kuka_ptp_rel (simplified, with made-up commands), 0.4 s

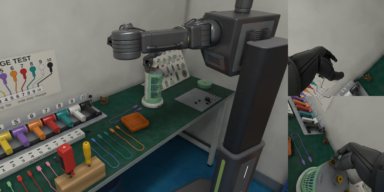R joints 87 -1 -114 74 63 -39 52, 538 150 1059, -1 0 -100, 74 67 -1, 0, tips 5 31 105, 21 47 106, 6 38 63, -9 34 57, -18 34 50. L joints 78 97 -84 130 33 -43 66, 487 387 1229, 42 4 -91, -90 -8 -42, 23, tips 13 -15 104, 13 -64 105, 6 -37 62, -8 -33 55, -18 -33 50. Torso joints 917. Base. Camera -588 836 1582, 76 -45 -48, -50 -87 2

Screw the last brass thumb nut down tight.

R: PTP_REL {A1 -0.06, A2 -0.03, A3 -0.02, A4 -0.02, A5 -0.09, A6 0.01, A7 0.07}
R: GRIP(0.2)
R: SET_thumb({thumb_x 4.2, thumb_y -1.1, thumb_z -0.1})
R: SET_index({index_x -3.6, index_y 1.4, index_z 0.4})
L: GRIP(23.4)
